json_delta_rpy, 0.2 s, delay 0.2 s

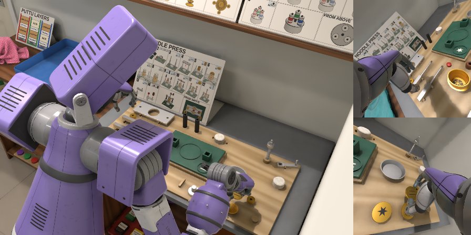R 377 -359 54, 0 0 -100, 91 -41 0, 23, tips 16 20 107, 17 72 108, 6 44 66, -10 41 59. L 468 197 161, 0 1 -100, -91 42 0, 47, tips 15 -16 124, 24 -78 125, 6 -77 125, -10 -41 66. Base. Camera -414 -585 1100, 65 39 -65, 52 -85 1

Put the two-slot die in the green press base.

{"right": {"position": {"x": 18.6, "y": 48.9, "z": 1.7}, "rotation": {"roll": 0.1, "pitch": 0.1, "yaw": 0.2}, "grip": 0.08, "middle": {"middle_x": 0.0, "middle_y": 1.0, "middle_z": -1.5}, "ring": {"ring_x": 0.0, "ring_y": 0.8, "ring_z": -1.6}}}
